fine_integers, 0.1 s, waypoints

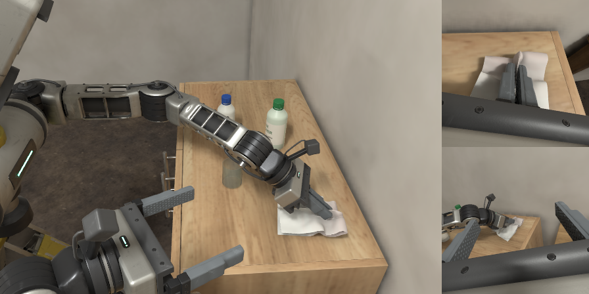R 448 -241 250, 88 47 -7, 47 -88 1, 110. L 699 -34 35, 73 -24 -64, -31 -95 0, 5. Camera 443 -560 610, 5 80 -60, 100 -7 0
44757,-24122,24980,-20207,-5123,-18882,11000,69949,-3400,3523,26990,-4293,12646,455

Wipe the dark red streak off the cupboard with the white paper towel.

44773,-24124,24945,-20215,-5113,-18875,11000,66003,-3762,2233,27652,-4117,11526,455
